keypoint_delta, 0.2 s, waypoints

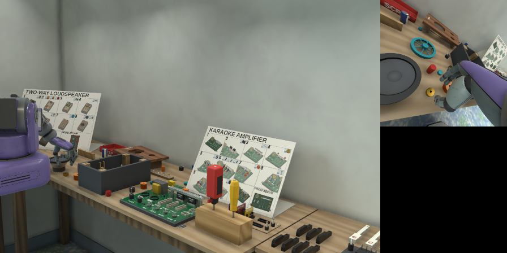R -557 579 1875, 0 100 0, 96 0 29, 36, tips 15 22 122, 24 73 123, 6 73 123, -9 31 78, -18 32 70. Base. Camera 646, 1 21 98, 100 -3 0

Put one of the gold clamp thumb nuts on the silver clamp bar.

R501505500499500500499500500t500500500i500499500m500500500r500500501l500500501 B500500500
